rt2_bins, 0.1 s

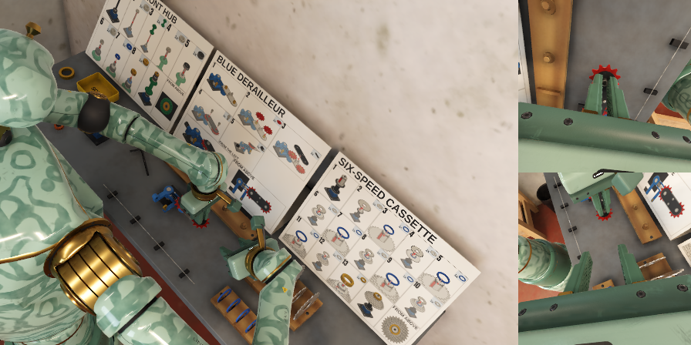R 367 -236 170, 15 69 -71, 98 -21 1, 38. L 406 -87 71, -1 0 -100, -100 -3 1, 9. Base. Camera -140 -610 1314, 49 34 -80, 71 -69 14

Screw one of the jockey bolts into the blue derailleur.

0 128 128 128 128 128 128 166 128 128 128 127 129 129 201 128 128 128
